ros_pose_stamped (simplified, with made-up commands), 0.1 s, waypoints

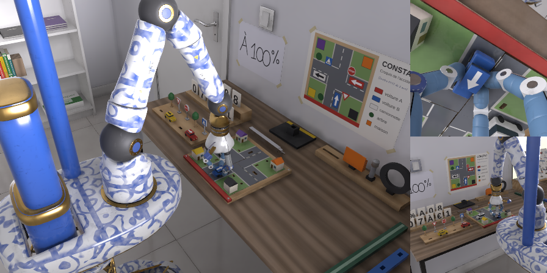R 376 -3 34, 2 -1 -100, -3 100 -1, 18, tips 0 -25 147, 8 9 143, -10 9 142. Base. Camera -178 -778 827, 44 69 -57, 84 -54 0
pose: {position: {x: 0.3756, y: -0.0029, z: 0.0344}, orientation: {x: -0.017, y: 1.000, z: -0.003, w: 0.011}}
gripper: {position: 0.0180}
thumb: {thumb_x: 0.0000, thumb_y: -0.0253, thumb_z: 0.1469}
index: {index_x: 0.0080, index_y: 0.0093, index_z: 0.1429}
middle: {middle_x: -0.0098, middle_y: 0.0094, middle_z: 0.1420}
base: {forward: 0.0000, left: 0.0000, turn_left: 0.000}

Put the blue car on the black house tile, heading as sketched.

pose: {position: {x: 0.3757, y: -0.0028, z: 0.0331}, orientation: {x: -0.017, y: 1.000, z: -0.002, w: 0.011}}
gripper: {position: 0.0032}
thumb: {thumb_x: 0.0000, thumb_y: -0.0143, thumb_z: 0.1429}
index: {index_x: 0.0050, index_y: 0.0033, index_z: 0.1399}
middle: {middle_x: -0.0078, middle_y: 0.0044, middle_z: 0.1400}
base: {forward: 0.0007, left: -0.0004, turn_left: 0.000}
